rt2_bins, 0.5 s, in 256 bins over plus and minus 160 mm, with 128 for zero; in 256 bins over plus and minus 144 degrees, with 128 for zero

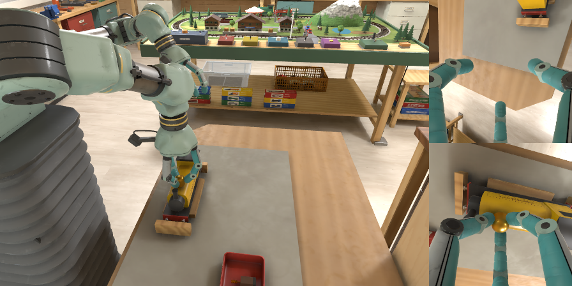R 492 26 110, 0 0 -100, 30 95 0, 19, tips 0 -18 146, 15 8 146, -15 8 147. L 472 302 205, 50 -24 -83, -74 -61 -27, 83, tips 0 50 147, 42 -25 146, -43 -25 146. Base. Camera 660 -509 574, -13 83 -55, 99 14 -1

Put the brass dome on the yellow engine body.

0 128 128 127 128 128 127 248 128 128 128 128 128 128 128 128 128 128 128 128 128 128 128 106 128 128 128 128 128 128 128 128 128 128 128 128
